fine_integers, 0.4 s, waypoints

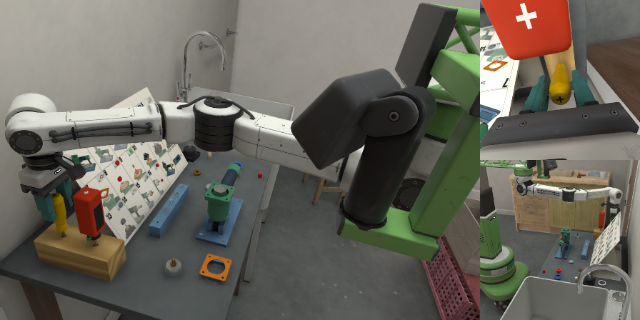R 1016 77 158, 0 0 -100, -6 100 0, 42. Base. Camera 523 485 657, 18 -83 -52, -95 -28 11
101637,7672,15801,891,-31364,63,4175,0,0,0

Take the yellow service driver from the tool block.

101597,7642,15253,896,-31370,66,1575,-8,2,-1
